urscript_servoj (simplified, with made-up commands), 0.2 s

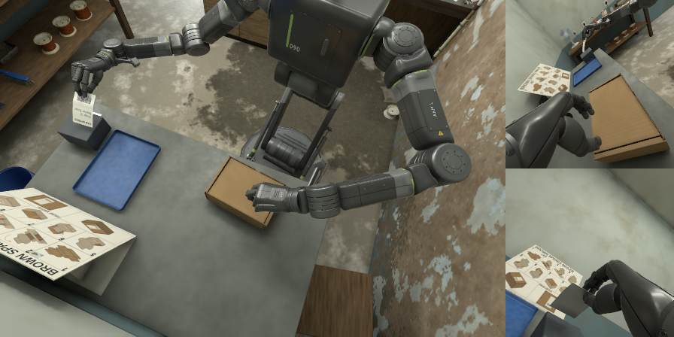R joints 13 40 34 58 127 -59 -95, 504 -602 170, 88 22 -42, 41 9 91, 0, tips 15 42 123, 23 53 125, 6 53 124, -10 42 56, -22 42 51. L joints 74 46 -78 92 106 -52 -41, 493 104 152, 4 -13 -99, -23 96 -14, 42, tips 15 -19 125, 24 -75 125, 6 -76 125, -10 -40 66, -21 -39 60. Torso joints 323. Base. Camera 725 174 900, -37 -19 -91, -53 85 4
right: servoj([0.2266, 0.7001, 0.5859, 1.0112, 2.2217, -1.0217, -1.6535])
right: rq_move(255)
right: set_thumb([0.015, 0.042, 0.123])
right: set_index([0.023, 0.053, 0.125])
right: set_middle([0.006, 0.053, 0.124])
right: set_ring([-0.010, 0.042, 0.056])
right: set_little([-0.022, 0.042, 0.051])
left: servoj([1.2939, 0.8023, -1.3697, 1.6141, 1.8459, -0.9070, -0.7106])
left: rq_move(144)
left: set_thumb([0.015, -0.019, 0.125])
left: set_index([0.024, -0.075, 0.125])
left: set_middle([0.006, -0.076, 0.125])
left: set_ring([-0.010, -0.040, 0.066])
left: set_little([-0.021, -0.039, 0.060])
set_torso([0.323])
set_base([0.000, 0.000, 0.0000])

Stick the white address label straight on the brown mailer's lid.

right: servoj([0.2402, 0.7049, 0.5851, 0.9778, 2.2255, -1.0382, -1.6663])
right: set_thumb([0.016, 0.050, 0.120])
right: set_index([0.022, 0.047, 0.123])
right: set_middle([0.006, 0.050, 0.123])
right: set_ring([-0.011, 0.042, 0.056])
left: servoj([1.2991, 0.7926, -1.3747, 1.6147, 1.8353, -0.9053, -0.6950])
left: set_thumb([0.015, -0.018, 0.124])
left: set_middle([0.006, -0.075, 0.126])
left: set_ring([-0.010, -0.040, 0.067])
set_base([0.001, 0.035, -0.0003])
